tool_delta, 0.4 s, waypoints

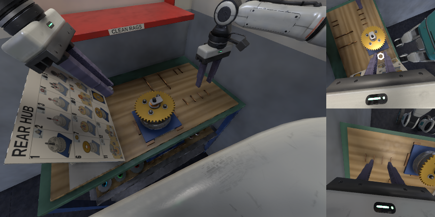R 188 357 437, 0 100 0, -88 0 -48, 54. L -152 219 244, 39 91 9, 25 -1 -97, 23. Base. Head -24 52. Camera 500, 0 79 62, 100 0 0

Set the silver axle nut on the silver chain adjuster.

R500500500500500500500 L570469592504501494477 B500500500 E500500
